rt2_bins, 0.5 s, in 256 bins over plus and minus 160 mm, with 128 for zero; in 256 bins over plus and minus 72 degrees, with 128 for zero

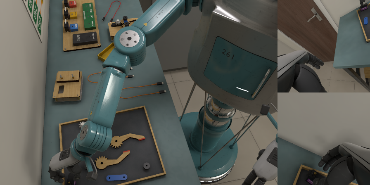R 711 -236 67, 17 12 -98, 59 -81 0, 29, tips 15 25 124, 24 69 125, 6 70 125. L 393 194 150, 0 0 -100, -100 0 0, 96, tips 15 12 123, 21 -106 124, 4 -106 125. Base. Camera 742 67 814, -46 -36 -81, -62 79 0

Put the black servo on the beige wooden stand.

0 128 128 111 128 128 128 176 128 128 128 128 128 128 128 128 128 128 128 128 128 128 128 0 128 128 128 128 128 128 128 128 128 128 128 128
